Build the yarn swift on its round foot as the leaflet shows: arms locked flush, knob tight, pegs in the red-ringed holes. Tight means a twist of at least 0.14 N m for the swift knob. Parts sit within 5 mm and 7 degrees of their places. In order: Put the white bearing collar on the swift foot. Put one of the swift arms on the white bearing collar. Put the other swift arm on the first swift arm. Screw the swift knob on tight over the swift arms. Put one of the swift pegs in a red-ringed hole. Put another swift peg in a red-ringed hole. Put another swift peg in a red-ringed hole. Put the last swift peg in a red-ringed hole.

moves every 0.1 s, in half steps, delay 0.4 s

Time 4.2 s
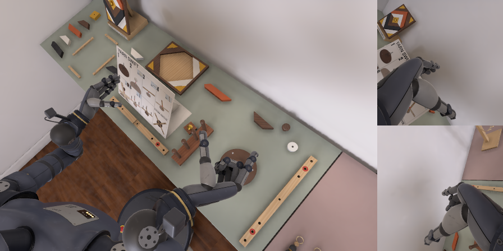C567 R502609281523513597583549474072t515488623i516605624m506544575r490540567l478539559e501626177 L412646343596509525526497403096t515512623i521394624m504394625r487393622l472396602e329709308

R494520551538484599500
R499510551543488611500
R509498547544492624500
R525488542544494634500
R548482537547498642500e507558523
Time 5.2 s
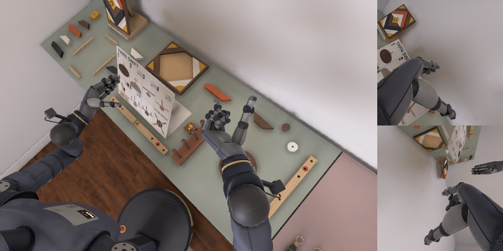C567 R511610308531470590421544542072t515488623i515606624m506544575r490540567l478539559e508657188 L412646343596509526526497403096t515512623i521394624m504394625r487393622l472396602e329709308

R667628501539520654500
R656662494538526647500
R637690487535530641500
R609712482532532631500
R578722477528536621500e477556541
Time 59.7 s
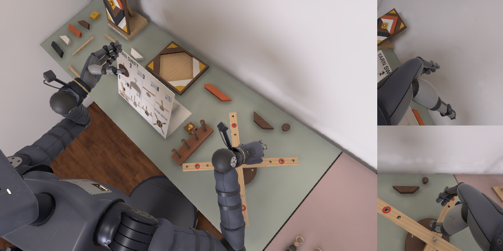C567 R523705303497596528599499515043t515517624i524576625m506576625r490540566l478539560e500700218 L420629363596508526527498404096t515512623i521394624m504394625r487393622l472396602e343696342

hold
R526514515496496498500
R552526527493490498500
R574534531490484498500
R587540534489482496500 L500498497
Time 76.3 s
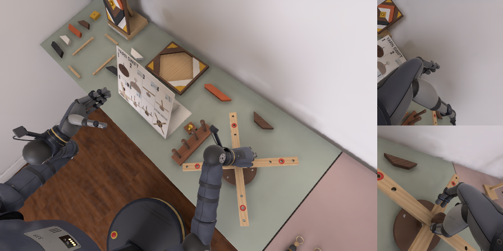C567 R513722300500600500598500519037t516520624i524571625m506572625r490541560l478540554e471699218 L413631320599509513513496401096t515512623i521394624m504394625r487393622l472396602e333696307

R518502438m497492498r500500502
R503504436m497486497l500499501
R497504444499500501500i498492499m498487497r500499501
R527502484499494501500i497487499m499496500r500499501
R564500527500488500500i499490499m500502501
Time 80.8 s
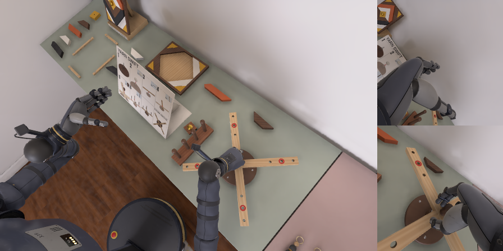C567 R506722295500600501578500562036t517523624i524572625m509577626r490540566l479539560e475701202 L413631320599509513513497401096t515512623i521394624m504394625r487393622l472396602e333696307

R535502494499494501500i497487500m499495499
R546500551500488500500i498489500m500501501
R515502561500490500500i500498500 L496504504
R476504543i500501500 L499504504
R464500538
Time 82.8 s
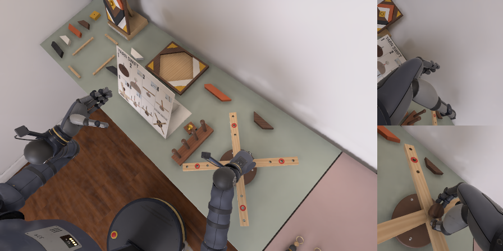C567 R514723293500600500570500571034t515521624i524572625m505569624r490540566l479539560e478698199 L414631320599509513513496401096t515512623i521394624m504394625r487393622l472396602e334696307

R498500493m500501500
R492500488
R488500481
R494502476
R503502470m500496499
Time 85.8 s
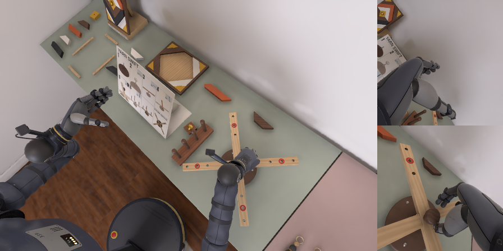C567 R516723296500600499570501572044t505513624i523572625m506572625r490540566l479539560e477698203 L414631320599509512513497401096t515512623i521394624m504394625r487393622l472396602e334696307

R522500460t498499500 L502498489
R538500470t496498500
R545502471m498498499 L504502498
R543506482m496493498 L508500494
R527506500m497489497
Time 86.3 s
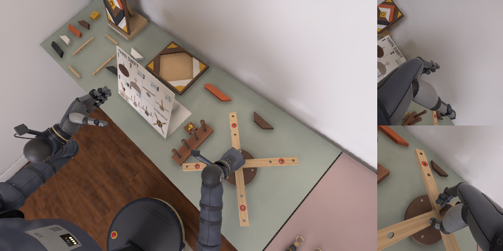C567 R505722294500600501569500573035t517523624i523572625m509574626r490540566l479539560e476700198 L413631320599509513513497401096t515512623i521394624m504394625r487393622l472396602e333696307

R512500505i500497500m498492498
R499498507m500499500 L491500498
Rm501501501 L492502501
R497502500m501502501
R500502497t500504500i500496500m501497500 L500500497
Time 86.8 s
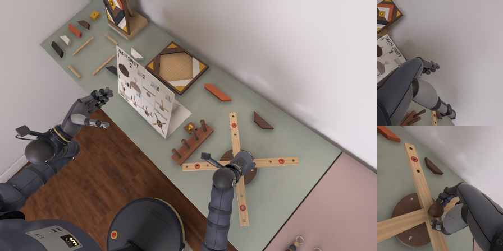C567 R514723292500600500570500572035t515522624i523573625m505570624r490540566l479539560e478698198 L415631320599509513513497401096t515512623i521394624m504394625r487393622l472396602e334696307

Rt500505500i500495500m500495500
R500500497t500505500i500495500
R501500496t500501500i499500500m499500500 L500502497
Rt502518495i499493498m500493497r500500499l500500499
Rt504534487i498484495m500485493r500500497l500500497
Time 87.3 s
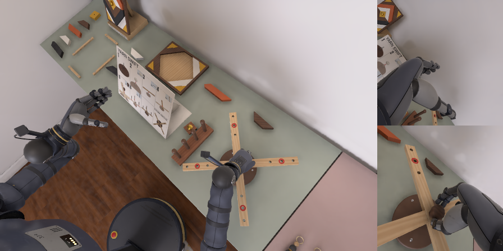C567 R513723293500600500570500572031t515523625i524569625m506569625r490540566l479539560e478698199 L413631320599509513513497401096t515512623i521394624m504394625r487393622l472396602e334696307

Rt505545479i497478492m499479491
Ri497478492r500500497l501500497 L500500497
Ri497477492m499479491r500500497l501501498
Rl501501498
Rt505543479r500500497l500500498
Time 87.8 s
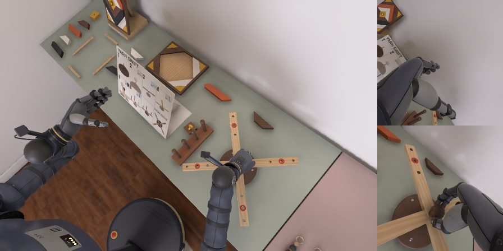C567 R513723293500600500570500572026t516526624i524568625m506567625r490540563l479539557e478698199 L413631320599509513513497401096t515512623i521394624m504394625r487393622l472396602e334696306

R501500499500502500500
R501500499500516500500r500501497l500500498
R501500499500530500500
R501500496500536500500
R501500496501538499500r499501498l500501498
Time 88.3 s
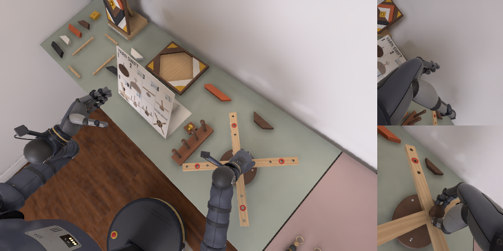C567 R513723293500600500570500571025t515526624i525566625m505567625r490540559l479540554e478698199 L413631320599509513513496401096t515512623i521394624m504394625r487393622l472396602e334696306

R501500496500540500500
R502500494500540500500t510543479i495480492m500478490r499501499
R502500494499538499500
R502500494499538499500t513543479r500502500l500501500
R502500494500538500500
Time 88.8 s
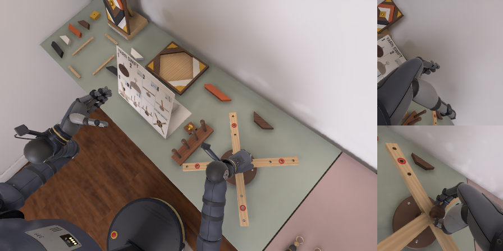C567 R513723294500600500589500546025t510526624i526565625m505568625r490541556l478541551e475700205 L413631320599509513513496401096t515512623i521394624m504394625r487393622l472396602e334696306

R502500494500540500500
R500500494499540501500t515544478
R500500494499536501500
R500500494499524499500
Rt520543478i495480492
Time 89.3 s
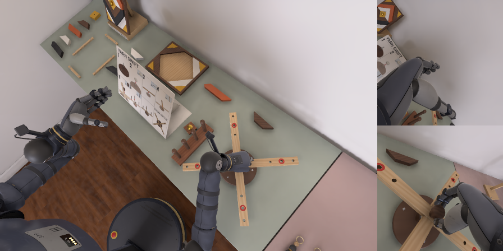C567 R513723293500600501599500514025t508526624i525565625m507568625r490543556l478542551e471701213 L413631320599509513513496401096t515512623i521394624m504394625r487393622l472396602e334696306

hold
Rt522544478m498477489
hold
Rt520544477i497477492m498480491
R499500501t511525492i498488496m498490496
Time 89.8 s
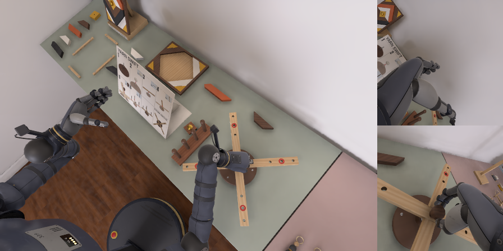C567 R514723293501600500600499497024t506527623i524566625m507567625r490543556l478542551e469701217 L414631320599509513513496401096t515512623i521394624m504394625r487393622l472396602e334696307

R499500504501502501500t498500500i501499500m499501500 L497502500
R499498504t498499500i500501500m501503500
Rt499498499i500502500m501504500
R497488503t500497499i500503500m501504500
R499470499t502492499i500508500m500508500r500499502l500499501 L500500494
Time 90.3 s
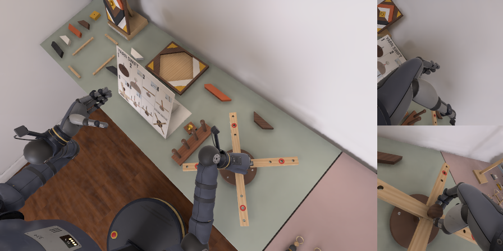C567 R514723292500600500600500496025t510526624i523568625m507565624r490543556l478542551e469701217 L413631320599509513513497401096t515512623i521394624m504394625r487393622l472396602e334696306

R496456499t505490500i500509500m499511500r500498506l501498505 L500500494
R489450503506500500500t505494501i500505500m499507501r500499504l500499503e510478519
R471458520514498499500t504499501m499502501r500497504l501498504
R450478538524496497500r500498504l501498503
R435492549530496497500t502501500r500499505l501499504
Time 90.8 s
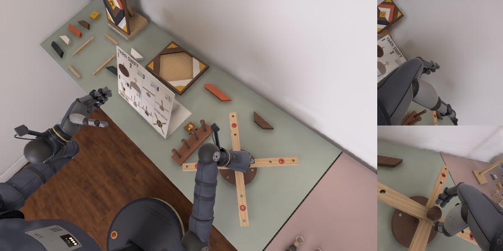C567 R513717293500600500600500496043t510517623i523576625m508575625r490542558l478541553e470699219 L413631320599509513513496401096t515512623i521394624m504394625r487393622l472396602e334696306

R430496555532496497500l500500502
R430496555535496497500l500500501
R430498555535496497500l500500501
R431498554534496495500e464522513
R434498553534496495500e465518512
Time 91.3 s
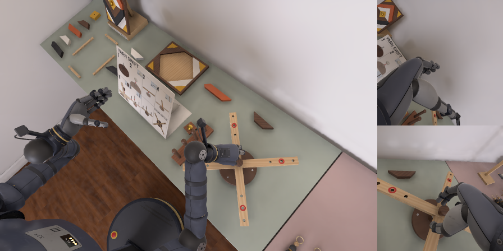C567 R500710305502597522600498499046t515516624i523577625m507577626r490540565l479539559e465702222 L413631320599509513513496401096t515512623i521394624m504394625r487393622l472396602e334696306

R439498547531496495500
R451498537525496499500
R469500523517498499500
R486500509
hold
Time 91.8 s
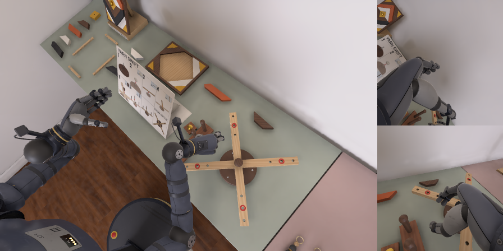C567 R482709321505586551600494501046t515516624i523577625m507577626r490540566l478539560e455709224 L413631320599509513513496401096t515512623i521394624m504394625r487393622l472396602e334696306

hold
R500516516t500505500i500495500m500495500
R499532534e504484522
R497540543i500495500m500494500e511476526
R500538543t500504500i500497500e513472528
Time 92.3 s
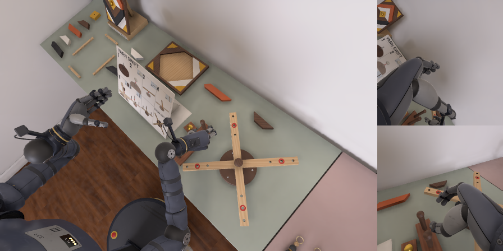C567 R478708325505582558600493501046t515516624i523577625m507577626r490540566l478539560e452710225 L414631320599509513513496401096t515512623i521394624m504394625r487393622l472396602e334696306

R499532534t500502500i500499500m500498499e511474526
R500522524t501514498i500493499m500493498r500500498l501500498e504480522
R499512513t500502500i500499500m500498500r500500499l501500500
Rt501511498i500494499m500495499r500500498l500500499
Rt499494501i500503501m500504501r500500501l500500501
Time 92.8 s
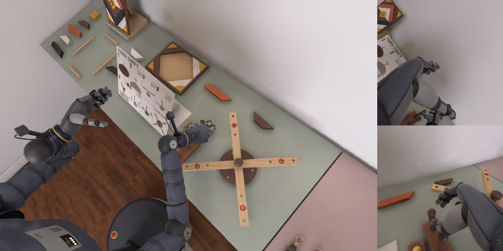C567 R478718336505582557600493501034t515522624i523571625m506571625r490540566l478539560e454706229 L414631320599509513513496401096t515512623i521394624m504394625r487393622l472396602e334696306

hold
hold
hold
hold
Rt500506500i500494500m500495500
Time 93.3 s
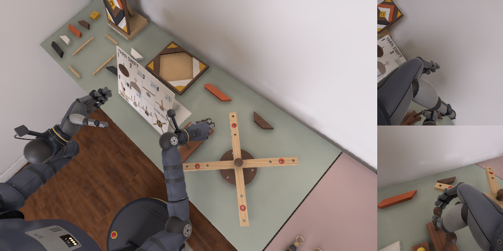C567 R478719338505582557600493501028t515526624i523569625m507569625r490540565l479539559e454705231 L413631320599509513513496401096t515512623i521394624m504394625r487393622l472396602e334696306

Rt500505500
Rt500505500i500494500m500495500 L500500497
Rt500504500i500493500m500495500
Rt500504500i500494500m500495500
Rt500504500i500493499m500495500
Rt500499500i500499499m500495500
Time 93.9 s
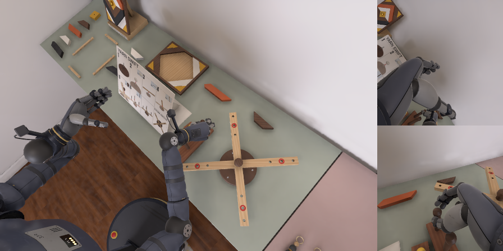C567 R478719338505582557600493501022t515528624i523564626m507566625r490540566l479539559e454705231 L413631320599509513513496401096t515512623i521394624m504394625r487393622l472396602e334696306

Rt500503499i500496499m500499499
Rt501510497i499494498m500498498r500500499l500500499
Rt502516496i499492498m499496498r500500497l501500497
Rt501513496i499493498
Rt501512497r500500497
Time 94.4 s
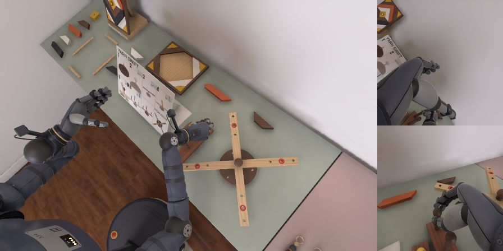C567 R478719338505582557600493501017t515528625i524560626m507560626r490540566l479539559e454705231 L413631320599509513513496401096t515512623i521394624m504394625r487393622l472396602e334696306

Rm500495498r500500497l501500497
hold
Rr500500497
R500494497r500501497l500500498
R501476496
R507454493
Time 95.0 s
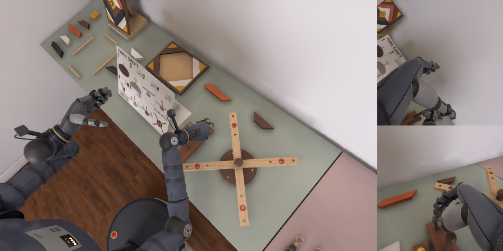C567 R478719338505582557600493501014t515530624i525559626m506561625r490540561l480539555e454705231 L414631320599509513513496401096t515512623i521394624m504394625r487393622l472396602e334696306

R524442482r500501498l500501499
R545440468
R567444455
R578450449t502511497r499501499l500501499e551476473
R582452444
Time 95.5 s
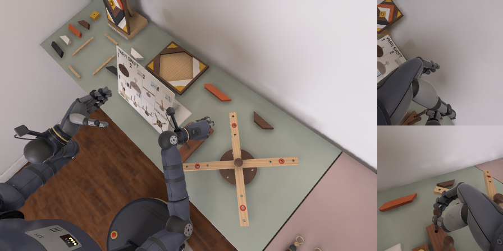C567 R480711337505582558600493501014t514530624i525559626m506561625r490541558l479539553e457703231 L413631320599509513513496401096t515512623i521394624m504394625r487393622l472396602e334696306

R583454443
R585462444
R586476443
R590490441e536480457
R591498439
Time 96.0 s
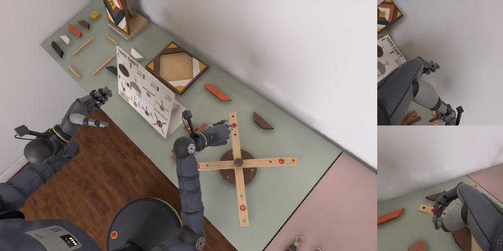C567 R501696323505582558600493501014t515530624i525559626m506560625r490542556l478541551e469698222 L414631320599509513513496401096t515512623i521394624m504394625r487393622l472396602e334696307

R593500438
R590500438
R590500438
R590502441
R590500441e521474476
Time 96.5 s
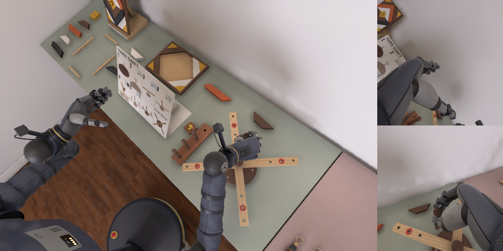C567 R526693308504582557600493502014t515530624i525559626m506560625r490542556l478541551e479694209 L414631320599509513513497401096t515512623i521394624m504394625r487393622l472396602e334696306

R587500441
R572500449t502512497i498492497r500501499l500501500
R552500463t503513497
R524500482t503514496m500495498
R504500493
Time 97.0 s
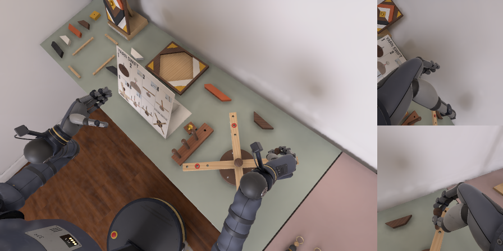C567 R551693292504582557600493502014t515530624i525559626m506560625r490542556l478541551e485688198 L414631320599509513513497401096t515512623i521394624m504394625r487393622l472396602e334696306

R497500497i498492497
hold
R497502500
R497508513497500503500
R496512526498500506500
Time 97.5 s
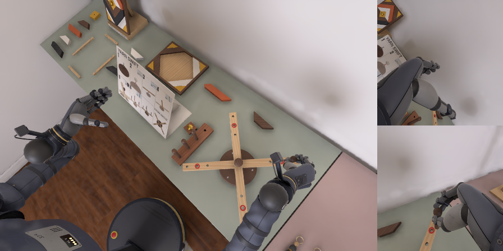C567 R558693288505582557600493502014t515530624i524559626m506560625r490543556l478542551e486686197 L414631320599509513513496401096t515512623i521394624m504394625r487393622l472396602e334696306

R496518526498500506500
R495522514499500504500
R497514503
hold
hold
hold
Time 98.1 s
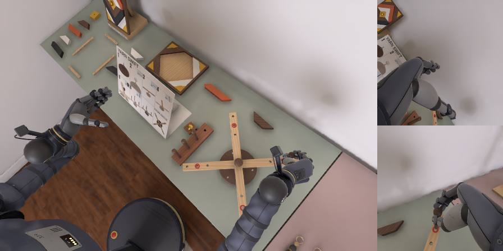C567 R558696293502583556600497502014t515530624i524559626m506560625r490543556l478542551e485686203 L414631320599509513513496401096t515512623i521394624m504394625r487393622l472396602e334696306

hold
hold
R497502495
hold
R496504496
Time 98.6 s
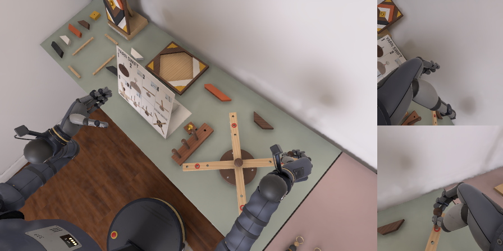C567 R557697293501583556600497502014t515530624i524559626m506560625r490543556l478542551e485686203 L414631320599509513513496401096t515512623i521394624m504394625r487393622l472396602e334696306

R497504497
R497506497
R498508496
R498508496
R498506496
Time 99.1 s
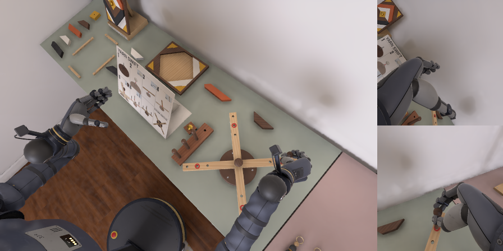C567 R557698293501583556600497502014t515530624i524559626m506560625r490543556l478542551e485686202 L414631320599509513513496401096t515512623i521394624m504394625r487393622l472396602e334696306

R497506497
R497508497
hold
hold
hold
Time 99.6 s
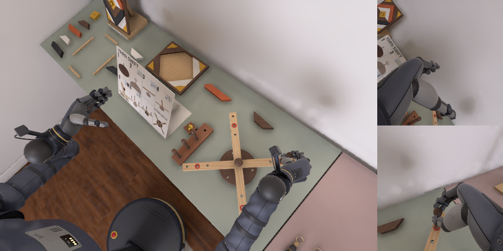C567 R557699293501583556600497502014t515530624i524559626m506560625r490543556l478542551e485687202 L414631320599509513513497401096t515512623i521394624m504394625r487393622l472396602e334696306

hold
hold
R497500497
hold
hold
R499510499499500501500
R499516501497500503500
R499512501
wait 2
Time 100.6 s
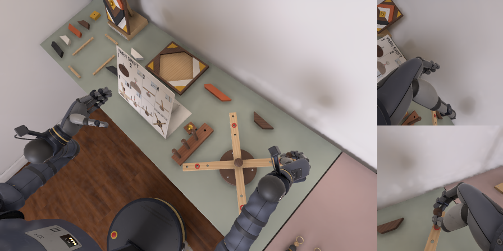C567 R557700293501583556600497502014t515530624i524559626m506560625r490543556l478542551e484687202 L414631320599509513513497401096t515512623i521394624m504394625r487393622l472396602e334696306

hold
R498500496t501507498i499496499m500497499
Rt501500500i500499500m500499500
R498498496t500499500i500502500m500502500
R497494495t500498500i500503500m500503500
R498480485t500497500i500504500m500504500
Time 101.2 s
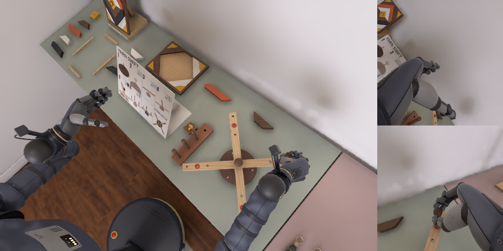C567 R557702293500584555600499502014t515530624i524559626m506560625r490543556l478542551e484687203 L414631320599509513513497401096t515512623i521394624m504394625r487393622l472396602e334696306

R494468473t500493500i500510500m500508500r500499502l500499501
R477460474500498500500t500493500i500511500m500509500r500497503l500500503
R454460486500496500500r500498506l500499503
R428474506501494499500t500498500i499503500r500499504l501498506e498508493
R406492524501492499500
R398504530501490499500r500500502l500500503
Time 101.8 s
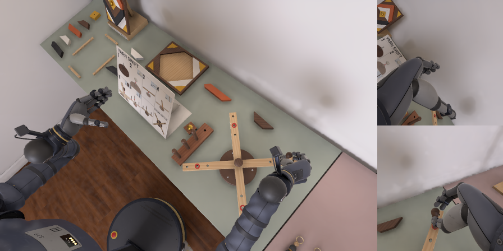C567 R556697290500584555600498502028t515524625i524567626m506567625r490542557l478541552e485687199 L414631320599509513513496401096t515512623i521394624m504394625r487393622l472396602e334696306

R398506530501490499500r500500502l500500502
R398510530501490499500r500500502
R398512530501490499500r500500502
R400516531500492500500r500500502l501500501e479522524
R401518530500492500500r500500502
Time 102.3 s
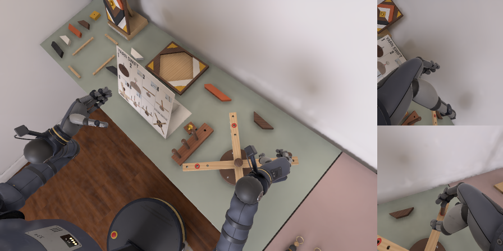C567 R534693295498583556600496508036t515521625i523572626m506572625r490540562l478540558e483692197 L414631320599509513513496401096t515512623i521394624m504394625r487393622l472396602e334696307

R403522528501490499500
R401524530503490500500
R401526530503492500500
R403528528501492499500e471524533
R404532527501490499500
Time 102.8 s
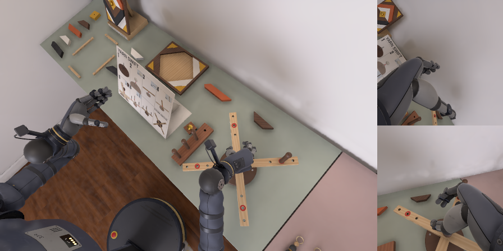C567 R507696303495583556599495516036t515521625i523572626m506572625r490540565l479539560e477699201 L414631320599509513513496401096t515512623i521394624m504394625r487393622l472396602e334696306

R409534527501490499500
R425532521
R446528516500496500500
R471518506
hold
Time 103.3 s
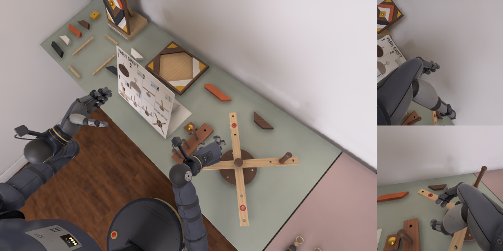C567 R481704312491582557597493524036t515521625i523572626m506572625r490540566l479539560e468707207 L414631320599509513513496401096t515512623i521394624m504394625r487393622l472396602e334696307

R500500497
hold
hold
hold
hold
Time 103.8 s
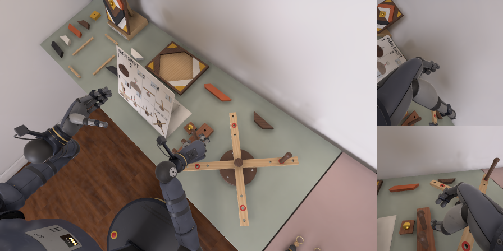C567 R471709315490582557596493527036t515521625i523572626m506572625r490540566l479539560e464710209 L414631320599509513513496401096t515512623i521394624m504394625r487393622l472396602e334696307

R501502499
hold
hold
hold
R494516516t500503500i500498500m500499500
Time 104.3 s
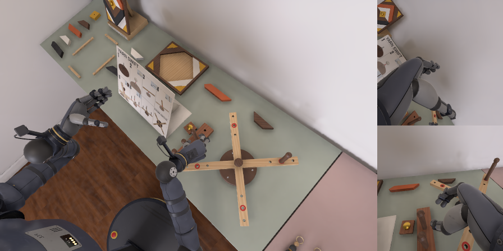C567 R471708315490582557596493527036t515521625i523572626m506572625r490540566l479539560e464710209 L414631320599509513513496401096t515512623i521394624m504394625r487393622l472396602e334696307

R489530533t501509499i500495499m500497499r500500499l500500498
R487538542500498500500t500504500i500497500m500499500r500500501l500499500
R487536542t500499500i500501500m500499500e483498531
R488532535i500502500r500500501l500500501e486498528
R493522523t500498500
R494512510
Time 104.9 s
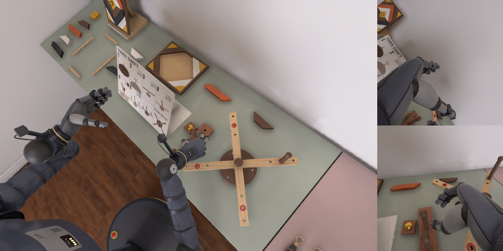C567 R470713320490582557596493527029t515526624i523569625m506571625r490540565l479539559e461710213 L414631320599509513513497401096t515512623i521394624m504394625r487393622l472396602e334696307

R499504501
hold
hold
Rt500504500i500496500m500496500
Rt500505500
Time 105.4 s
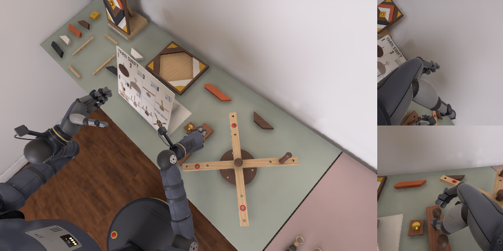C567 R468719328490582556596493528032t515523624i523570625m506570625r490540566l478539560e459711216 L414631320599509513513496401096t515512623i521394624m504394625r487393622l472396602e334696307

Rt500505500i500496500m500496500
Rt500504500i500495500m500496500
Rt500504500m500496500
Rt500504500i500495500m500496500
Rt500504500i500495500m500496500
Rt500499500i500500499m500495500
